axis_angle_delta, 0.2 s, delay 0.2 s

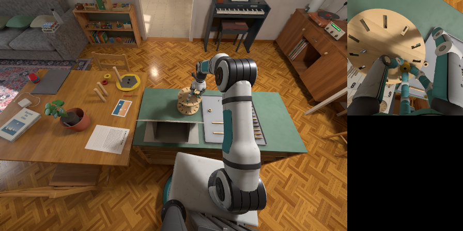R 681 159 171, 0 0 -100, -36 -93 0, 22, tips 0 -19 147, 89 -28 145, 11 15 147, -11 15 146, -89 -29 145. Base. Camera 10 202 935, 50 10 -86, 20 -98 0

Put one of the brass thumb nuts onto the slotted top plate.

position: 0.0 0.0 1.8; rotation: -0.01 0.03 1.00 15.4; gripper: 3.0; thumb: 0.0 -0.4 0.0; index: 0.2 -0.1 -0.1; middle: 0.3 0.5 0.0; ring: -0.3 0.4 0.0; little: -0.2 0.0 -0.1
base: 0.0 0.0 0.0
